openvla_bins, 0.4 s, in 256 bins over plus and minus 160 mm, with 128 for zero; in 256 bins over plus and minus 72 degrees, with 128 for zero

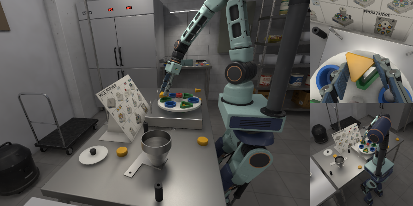R 58 -75 1015, -34 91 24, -29 -35 89, 51. Base. Camera 502, -6 -92 -38

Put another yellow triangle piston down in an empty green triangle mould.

135 127 137 128 127 127 77 128 128 128
